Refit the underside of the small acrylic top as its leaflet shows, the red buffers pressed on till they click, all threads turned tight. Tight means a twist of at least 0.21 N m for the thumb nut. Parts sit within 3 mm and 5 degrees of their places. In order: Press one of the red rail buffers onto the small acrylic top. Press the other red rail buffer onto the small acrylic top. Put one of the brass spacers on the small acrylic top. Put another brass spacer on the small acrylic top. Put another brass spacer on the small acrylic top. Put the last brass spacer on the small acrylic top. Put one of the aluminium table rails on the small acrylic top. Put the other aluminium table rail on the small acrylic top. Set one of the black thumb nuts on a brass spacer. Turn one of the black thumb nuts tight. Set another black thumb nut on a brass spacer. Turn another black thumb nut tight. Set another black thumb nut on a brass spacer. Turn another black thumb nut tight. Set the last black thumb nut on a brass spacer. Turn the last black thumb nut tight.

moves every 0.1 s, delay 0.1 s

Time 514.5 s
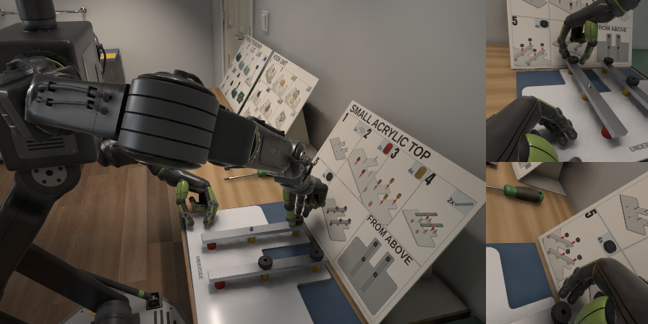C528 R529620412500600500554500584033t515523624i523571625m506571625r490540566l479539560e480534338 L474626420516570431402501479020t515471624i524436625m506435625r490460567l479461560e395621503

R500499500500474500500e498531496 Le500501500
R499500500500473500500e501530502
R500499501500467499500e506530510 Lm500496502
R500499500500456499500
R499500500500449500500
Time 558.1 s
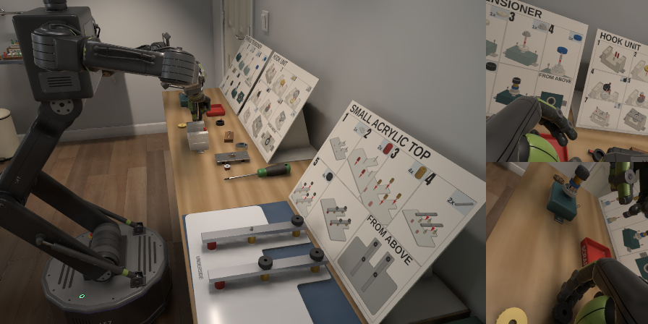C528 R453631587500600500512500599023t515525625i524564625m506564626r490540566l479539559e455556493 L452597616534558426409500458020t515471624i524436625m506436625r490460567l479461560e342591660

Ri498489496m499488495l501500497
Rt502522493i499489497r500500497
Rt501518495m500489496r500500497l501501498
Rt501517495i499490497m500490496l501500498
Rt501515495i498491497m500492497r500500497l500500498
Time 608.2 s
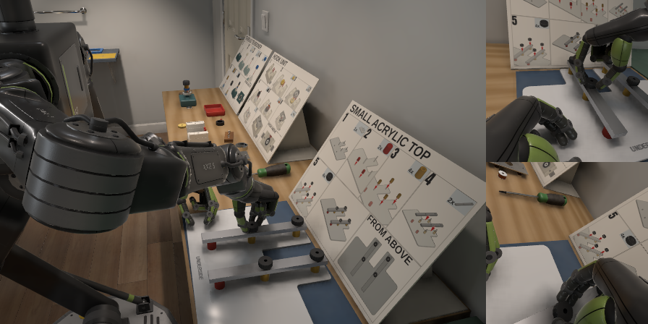C528 R503620406499600500566500575020t516530624i524563625m507566626r490542557l478541551e463541323 L474626420515570430402501479020t515471624i524436625m506435625r490460567l479461560e391621500

R501499499499543500500 Lm499497502
R501499500499549500500
R501499500499553500500t500517494i498492497m500487495e529513534
R501499499500554501500
R501499499500554501500t499519494e527512542
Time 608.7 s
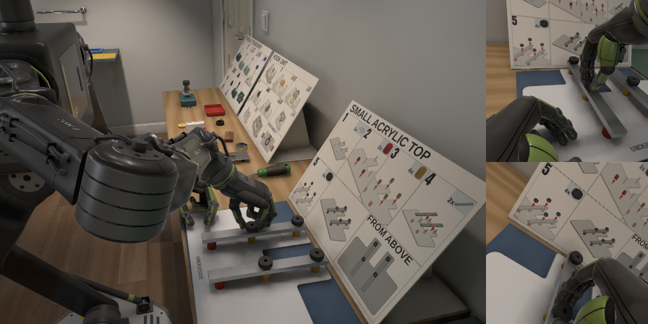C528 R504620407500600500600500503020t516530624i524563625m506566625r490543556l478541551e471549333 L474626420516570430402501479020t515471624i524436625m506435625r490460567l479461560e391621500

R500499499499554501500t499520493
R499499499499553501500t500521493i499492498m499487495e520506543
R498499499499553502500i499493498e518491540
R498499499499553502500e516478539
R498499499499543501500e511478530
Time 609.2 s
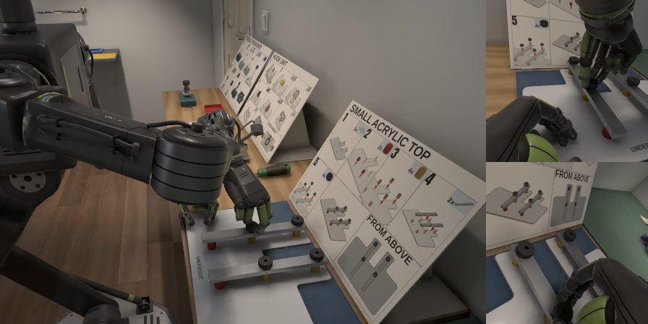C528 R505620406500600501555501417020t516529624i524562624m507565625r490543556l478541551e483552355 L474626420515570430402501479019t515471624i524436625m506436625r490460567l479461560e391621500

R497499499500522500500t500520493m499488495 Lm499496502
R497499500500506500500
Rt499519494i498494498
hold
Rt500510497i499497499m499493498
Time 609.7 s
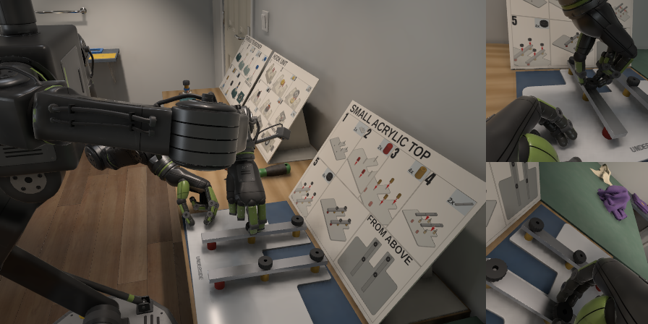C528 R505620406501600500518499402020t516529624i524563624m507565625r490543556l478541551e486547363 L474626420515570430402501479019t515471624i524436625m506436625r490460567l479461560e391622500

Rt500501500i500499500m500499500
Rt500498500i501502500m500502500
R498499500t500496500i500504500m500504500 Lm499496502
Ri500504500m500504500 Lm499496502
Rm500503500 Lm499496502
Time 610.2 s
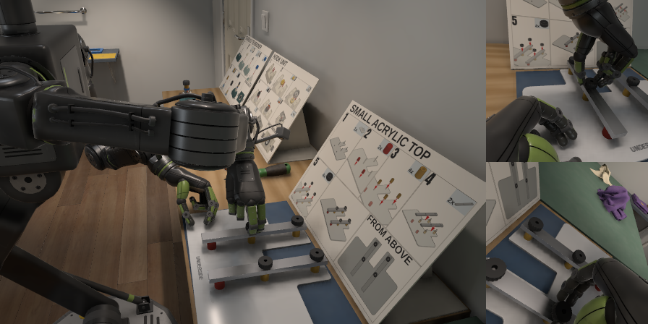C528 R505620406500600499518499402025t517527624i524565625m507567626r490543556l478541551e486547363 L474626420515570430402501479020t515471624i524436625m506436625r490460567l479461560e391622500

Rm500502500r500500501
Rt499499500i500501500r500498503l501498503
R499499500500490500500i500502500r500498506l500498505
R499499500500469500500t499499500r500499504l500499504
R499498501500452499500r500500503l500500502e495485478
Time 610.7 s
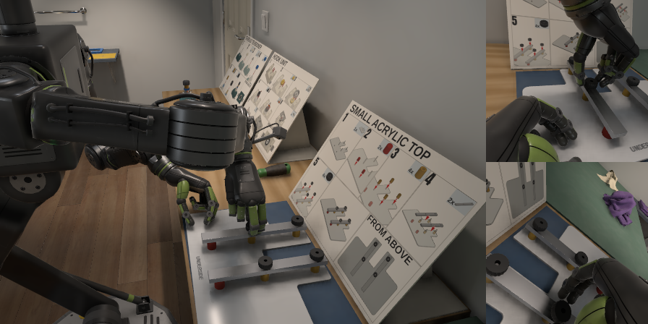C528 R504620406500600500531500405031t516524624i524569625m507571626r490541560l478539554e486547362 L474626420515570430402501479020t515471624i524436625m506435625r490460567l479461560e391622500

R499498501500447499500r500500502l500500502
R499499500500447499500e487484465
R498500500500447499500r500500502
R499498500500447499500r500500502l501500502e477489457
R499498500500447499500r500500502
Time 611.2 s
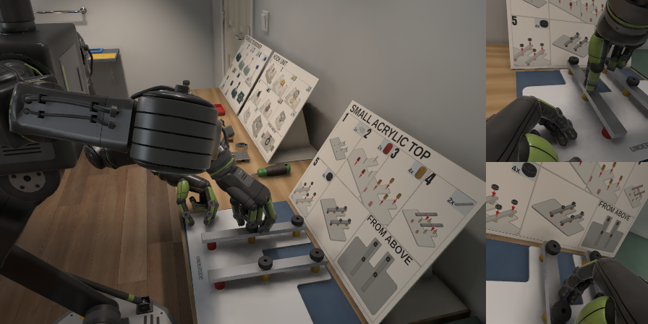C528 R504620406500600499597500475032t515524624i524570625m507571626r490541563l478539557e480539346 L474626420515570430402501479020t515471624i524436625m506435625r490460567l479461560e391621500

R499498500500447499500r500500502e468499454
R500499499500448500500l500500501 Lm500497502
R501499499500454500500
R501499500501467499500e490486491
R501499501501478499500
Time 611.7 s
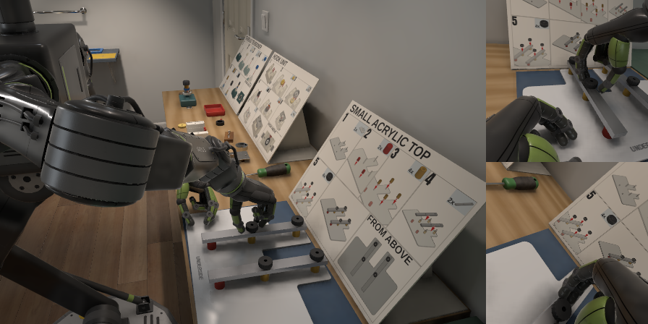C528 R503620406500600499579501562032t515524624i524570625m507571626r490541566l479539559e467536327 L474626420516570431402501479020t515471624i524436625m506436625r490460567l479461560e391621500

R500499501501482500500
R500499500500482501500
R500499500500482500500e505480511
R500499500500482500500e503490507
R500499500499483500500e501499502
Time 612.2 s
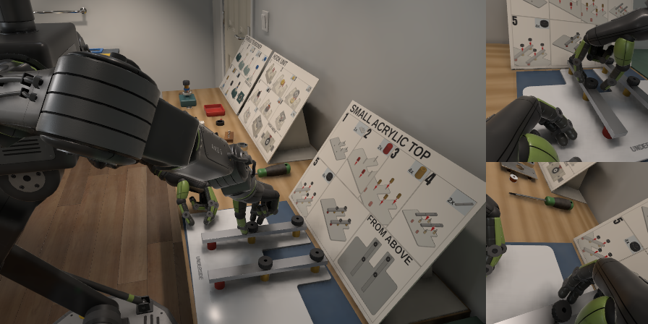C528 R503620406500600500552500585032t515524624i524570625m507571626r490541566l478539559e467526330 L474626420516570430402501479020t515471624i524436625m507436625r490460567l479461560e391621500

R501499501500484499500
R500499501500484500500
R499499500500484500500
R499499500500483500500e497526492 Lm499496501
R499499500500482500500
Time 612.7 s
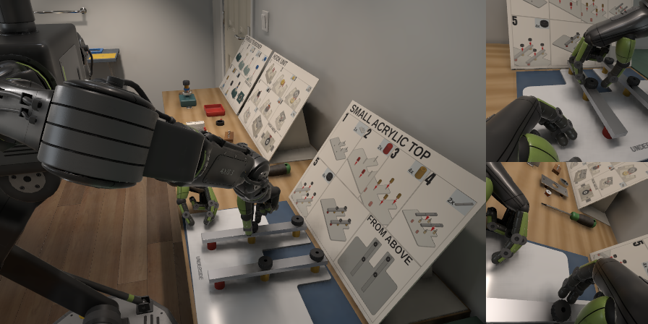C528 R504620405500600500524500597032t515524624i524570625m507571626r490541566l478539559e467532328 L474626420516570431402501479020t515471624i524436625m507436625r490460567l479461560e391621500

R500500500500472500500e503530499
R500500501500461499500
R500501500500453499500 Lm499497502
R500499502500449499500
R500499502500447500500e527506539 Lm499497502
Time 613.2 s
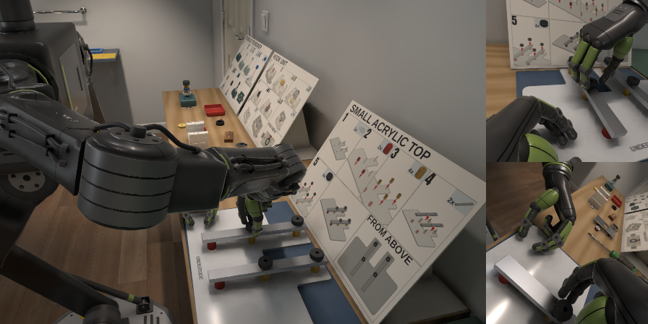C528 R504620405500600500458500591032t515524624i524570625m507571626r490541566l478539559e470545331 L474626420515570431402501479020t515471624i524436625m506435625r490460567l479461560e391621500

R500500501499447500500 Le500502500
R500500501499460499500 Lm499497502
R499499501499482499500
hold
R499499500499499500500
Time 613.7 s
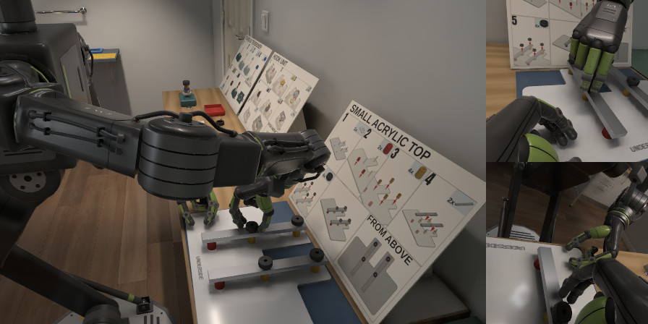C528 R504620405500600501411500546032t515524624i524570625m507571626r490541566l478539559e480548347 L474626420515570430402501479020t515471624i524436625m506436625r490460567l479461560e391621500

hold
Rm499498499
Rt500504500i500497500m499494499
hold
Ri500497500m500495500 Lm499497503
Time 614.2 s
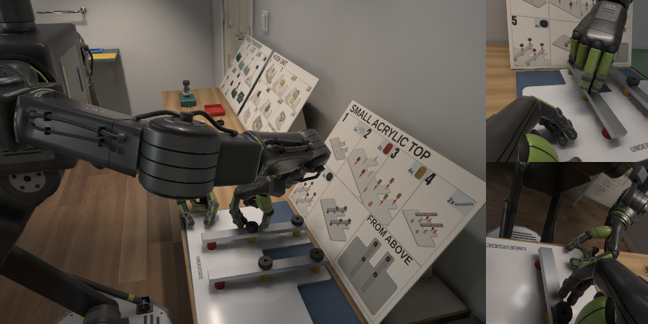C528 R504620405500600500411500545028t515525624i524568625m506567625r490541566l478539559e481548348 L474626420515570430402501479020t515471624i524436625m506436625r490460567l479461560e391621500

Rt499503500i500497500m500501500
Rt499498500i500497500
R500499500i500497500m500501500 Lm500496502
Rt500509498i499498500m500495499
Rt502522493i498492497m500489496r500500497l500500498
Rt504533487i498486495m499484493l501500497
Rt503527490i498488496m499486494r500500497
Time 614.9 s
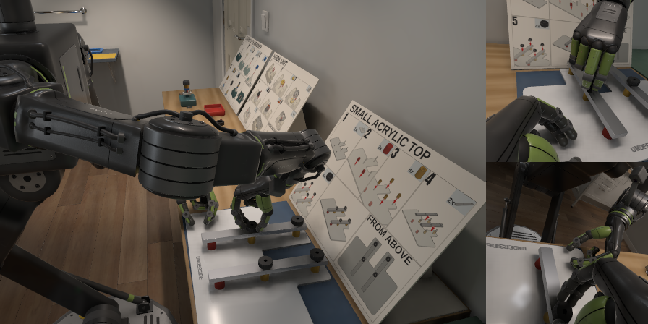C528 R504620405500600500411500545020t515530623i523564625m506566625r490541564l478539558e481548348 L474626421516570430402501479019t515471624i524436625m506436626r490460567l479461560e391621500

R499499501500514500500m500485494r500500497l501501498 Lm499496501
R499498501500536500500t502525491l501501498e485496472
R499498500500550500500t501524491m500486495r500500497l500500498 Le499500501
R499499500500554500500t501522492i499490497m499487495r500500497l500500498e474493461 Lm499496502
R499498500501552500500t501523492m499486495l500500498
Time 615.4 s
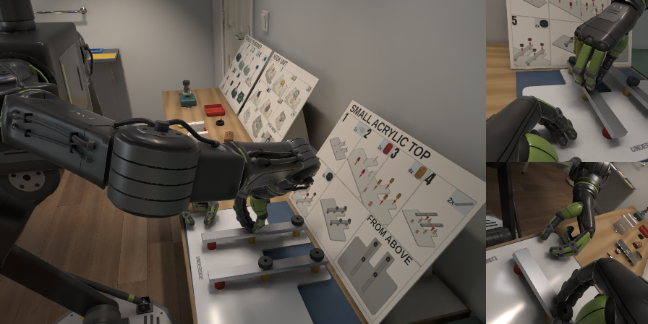C528 R504620405500600499448500586019t516531623i524564625m507566625r490541560l479540554e475546338 L474626420516570430402501479020t515471624i524436625m506436625r490460567l479461560e391621500

R500499500500548500500t502524491i498489496m499485494r500501497l500501498
R501499500500543500500t502522492i498490497m499486494l500501498e484481483 Le499501500
R501499500500535499500t502520493i498491497
R501499500500528499500t502519493r499501499l500501499
R501499500500525500500t501518494i498491497m500487495e496491497
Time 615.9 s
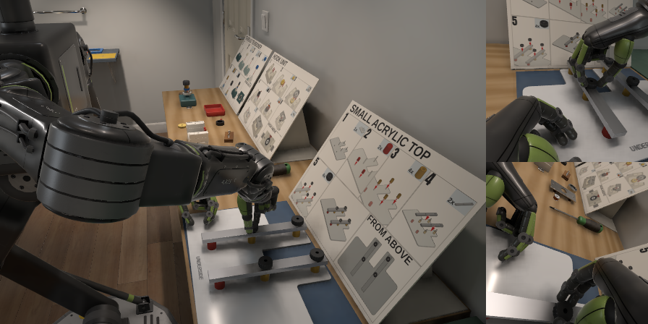C528 R503620406500600500524500597019t515531623i524564625m505566625r490541557l478541552e465539326 L474626420516570430402501479020t515471624i524436625m506435626r490460567l479461560e391621500

R501499500500523500500r500501499e495502495
R501498499500516499500r500501499
R501498499500507499500 Lm500497501
hold
hold
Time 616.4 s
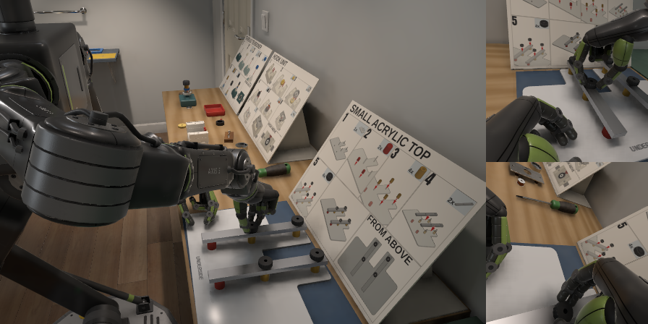C528 R503620406500600501550499587019t514531624i524564625m506566625r490543556l478542551e463539323 L474626420515570430402501479020t515471624i524436625m506435625r490460567l479461560e391621500

Rt502516495i499493498m500489496 Lm499498502
Rt501507498i500497499m500495498
Rt500499500i500501500m500501500
Rt500497500i500503500m500503500
Rt500496500i499504500m500504500
hold
Rm500501500
Rt500499500
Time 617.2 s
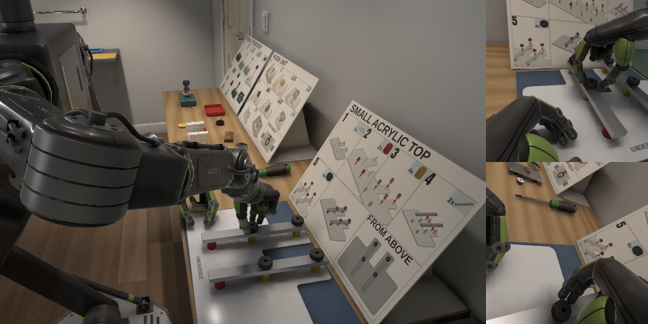C528 R503620406500600500550500586029t514526624i523569625m506571626r490543556l478542551e463539323 L474626420516570431402501479020t515471624i524436625m506436625r490460567l479461560e391621500

hold
R500500501499492500500
R500500501499482500500e504500504
R500499501500476500500e501510500
R500499500500475500500t500499500r500499501l500499501e501518499
R500499500500470500500t501498500r500500503l501498502e503525503 Le500500500
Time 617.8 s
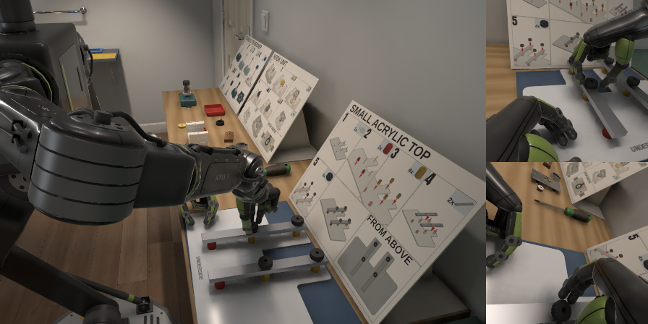C528 R504620406500600500530500595029t514526624i523569625m506571626r490543556l478542551e464540324 L474626420516570430402501479020t515471624i524436625m506436625r490460567l479461560e391621500

R499499500500463499500i500501500r500499504l501498503e508526509
R499500501500458499500r500500503
R500500501500453500500
R500499501500451500500r500500502l500500502 Lm499497501
R500500501500450499500t500499501
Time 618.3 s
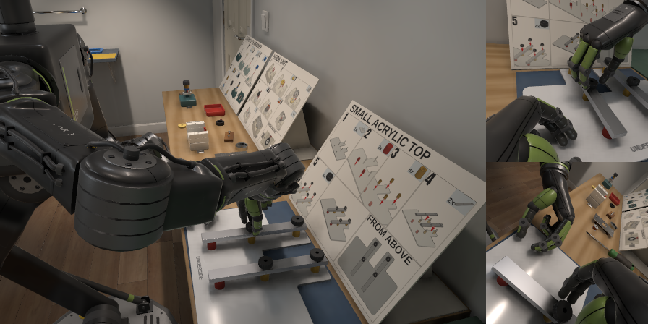C528 R504620405500600500460500592031t515524624i523570625m506571626r490542560l479540554e470551331 L474626420516570431402501479020t515471624i524436625m506436625r490460567l479461560e391622500

R500500501499460499500r500500502e520502532
R500500501499479500500r500500502l500500502
Rr500500502
Rr500500502
Rr500500502l500500502
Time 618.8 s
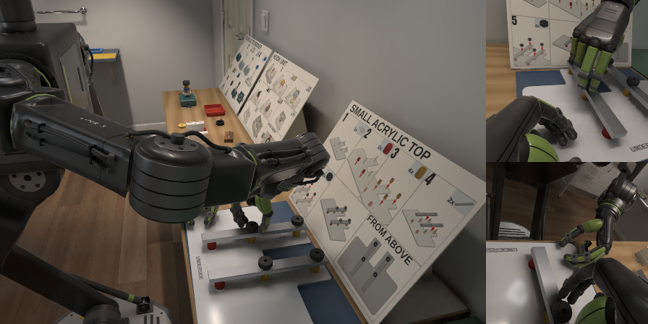C528 R504620405500600501417499556032t515523625i523570625m506571626r490542563l478540557e478553343 L474626420515570430402501479020t515471624i524436625m506436625r490460567l479461560e391621500

Rt500506500i500491501m500494500r500498503l501499502
R499499501
Rt500506500i500495500m500494500r500499501 Lm499497502
Rt500505500m500500499
Rt501511497i499492498m500494498r500500499l500501499
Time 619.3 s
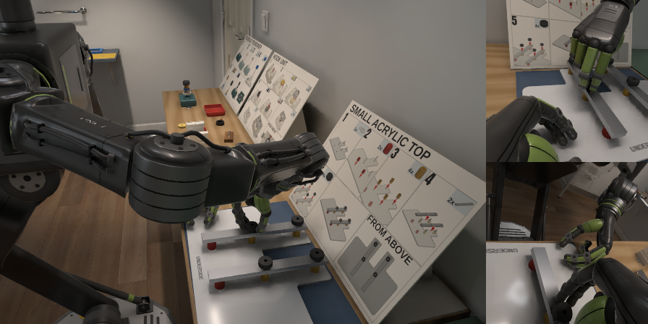C528 R504620405500600500418500557023t515527625i524564626m506566626r490540566l479539559e478553344 L474626420515570430402501479020t515471624i524436625m506435625r490460567l479461560e391621500

Rt503523492i498485496m499488495r500500497l500501498
Rt504531487i497481493m499483493l501500497 Lm500497502
Rt503528488i497483493r500500497l501500497
R500499501500508500500t503527490i497483494m500485494r500500497
R500498501500526500500t503526490i498484495r500500497l500500498
R499498500500539500500r500500497l500500498e481494469
